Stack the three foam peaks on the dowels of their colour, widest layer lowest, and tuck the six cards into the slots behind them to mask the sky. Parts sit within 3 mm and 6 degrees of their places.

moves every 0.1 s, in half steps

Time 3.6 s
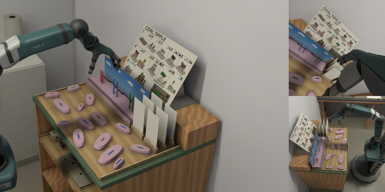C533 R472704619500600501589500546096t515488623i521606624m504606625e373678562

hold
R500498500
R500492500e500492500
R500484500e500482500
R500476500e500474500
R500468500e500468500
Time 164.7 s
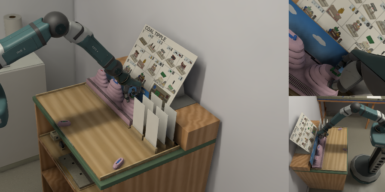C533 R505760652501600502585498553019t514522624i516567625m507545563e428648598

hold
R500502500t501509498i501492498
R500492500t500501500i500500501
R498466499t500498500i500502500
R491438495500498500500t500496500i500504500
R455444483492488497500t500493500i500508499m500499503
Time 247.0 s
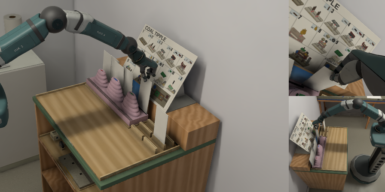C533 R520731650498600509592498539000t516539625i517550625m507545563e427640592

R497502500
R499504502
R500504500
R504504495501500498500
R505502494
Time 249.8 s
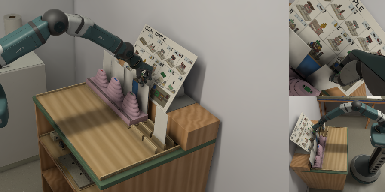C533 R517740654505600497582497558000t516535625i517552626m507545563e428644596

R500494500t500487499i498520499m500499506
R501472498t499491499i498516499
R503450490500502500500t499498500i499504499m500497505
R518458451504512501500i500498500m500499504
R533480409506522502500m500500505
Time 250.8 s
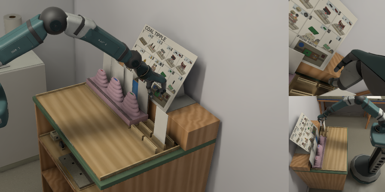C533 R532733616505600506596493526011t515528624i515566625m507543574e430636580

R542508388507526498500
R530514417506520499500
R518522448503512500500
R510516475
hold
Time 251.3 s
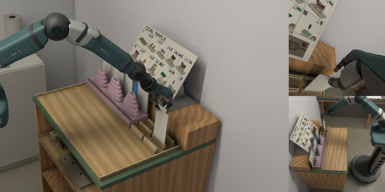C533 R537736601507599508599492514011t515528624i515566625m507543574e434638572

hold
hold
R498516499501502498500t500505500i500495500
R500530497
R500530497t500505500i500495500
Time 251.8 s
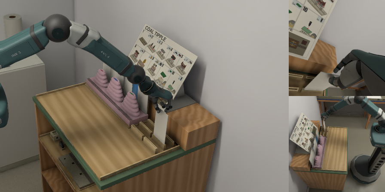C533 R537740600508599509599491513005t515532624i515562626m507543574e434640572

R498520499t500505500i501494500
R499510502t500504500i501494500
Rt500504500i501494500
R500500500t500505500i501494500
Rt500505500i501495500
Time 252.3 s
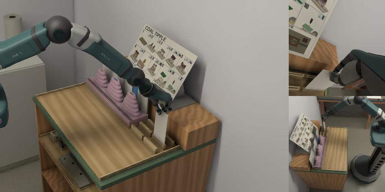C533 R537742600508599509599491513000t515538625i516554626m507543574e435641572

Rt500505500
Rt500503499i500495498
Rt501507497i501491497m500500498
R500496500t501511495i502487495m500500497
R500476500t502512495m500500497
R499454502t502513496m500500497
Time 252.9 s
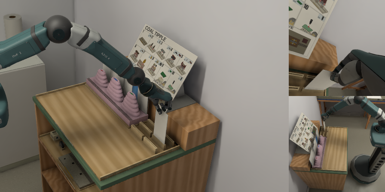C533 R537741600508599509599491513000t515539624i517552626m507543572e435640572

R490440513500498500500t502512496i502488496m500500497
R479436527502496501500m500500497
R464426548502494501500
R452418567503492502500i501488495m500500497
R447414578503490502500
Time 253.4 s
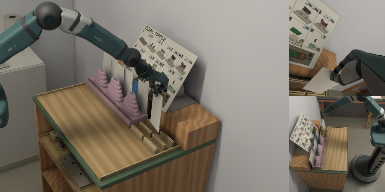C533 R530721610507599511598491517000t516539624i518551626m507543567e425628574

R444416584504490501500
R442426590506490502500m500500497
R443438598505488504500
R444456606505486504500
R445474615505486504500m500501499
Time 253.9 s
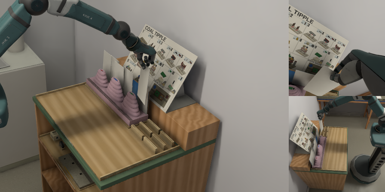C533 R515703635504599516596492527000t516539624i517551625m507543563e414619580

R450490616505486504500
R455500609506486502500
R463502586504490501500
R473500560503494502500
R485500532
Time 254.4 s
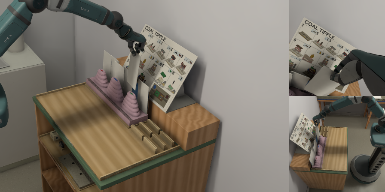C533 R505702659500598519593493537000t516539624i517551625m507544563e411621589

R496500512
R498500503
hold
hold
hold
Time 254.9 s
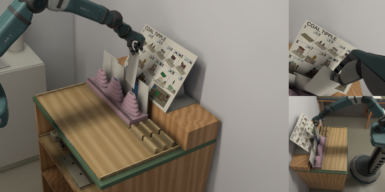C533 R504702661499598520593493537000t516539624i517551625m507544563e411621590

hold
hold
R502522504500498497500
R507544508498496496500
R510564513498496496500
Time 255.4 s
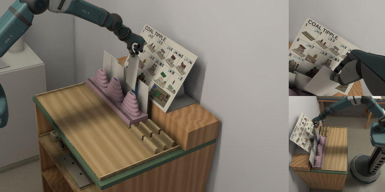C533 R504705661500598519592492538000t516539624i517551625m507544563e413623591

R510574516499496494500
R509580515499496494500
R509576512498496496500
R507564508500498497500
R505548504
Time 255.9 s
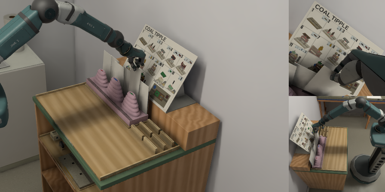C533 R507726665503598518590490542000t516539624i517551625m507544563e419633596

R502526501
R500510500
R500504500
hold
hold
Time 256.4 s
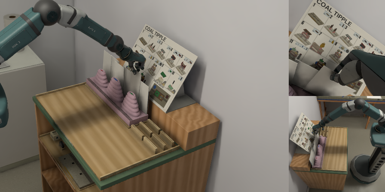C533 R508730665503598519590489542000t516539624i517551625m507544563e421636597

hold
hold
R500502497
R499504494
hold
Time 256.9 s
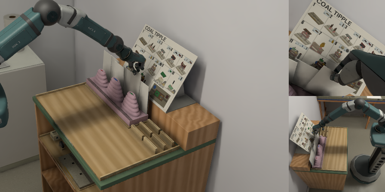C533 R507731665503598519590489542000t516539624i517551625m507544563e421636597

hold
R500500500
hold
hold
R500502500
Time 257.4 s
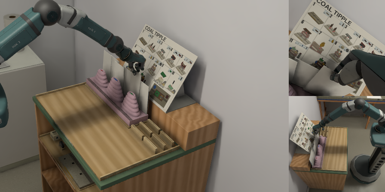C533 R507731665503598519590489542000t516539624i517551625m507544563e421636597

R500504500
R499504502
R500504500
R501502496
R503502492
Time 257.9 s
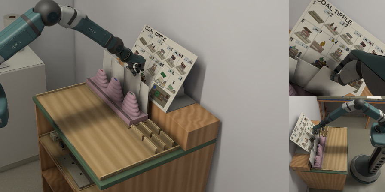C533 R508732664503598519590489542000t516539624i517551625m507544563e421636597

hold
hold
hold
R500504500
R499508502
R497516508494492498500
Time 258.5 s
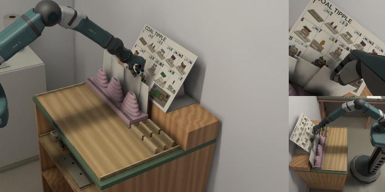C533 R508733664503598519590489542000t516539624i517551625m507544563e421637597

R492524514489484494500
R490526515489484494500
R492522514491486495500t500513496i502489496m500501500
R494518508
R498512503
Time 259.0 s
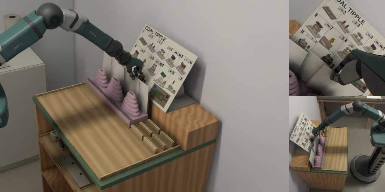C533 R506739667506599511584489553000t516540624i517552626m507545563e422640600

R500506500
hold
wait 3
R500500500t500508497i502490497
R500498500t500503499i501497499
Rt500499500i500501500
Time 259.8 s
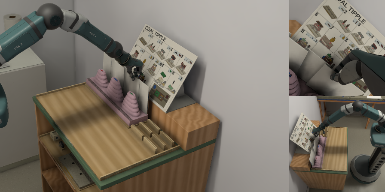C533 R506740667506599511584489553000t516540624i517552626m507545563e422641600

Rt500497500i499504500
Rt500496499i499507500
R500494500t499484499i498515498m500499505
R498470499i498520498m500499506
R491442493t500490500i499514499m500497505
